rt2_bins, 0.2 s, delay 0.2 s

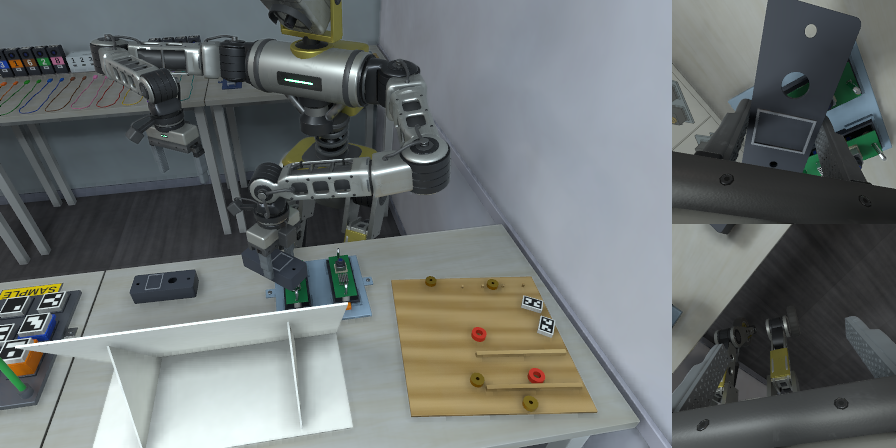R 340 -200 222, 0 0 -100, 0 -100 0, 110. L 421 98 111, 1 0 -100, -99 16 -1, 58. Base. Camera 975 513 772, -69 -34 -63, -43 90 -2

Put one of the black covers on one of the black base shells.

0 128 128 128 128 128 128 0 109 157 133 129 127 75 149 128 128 128
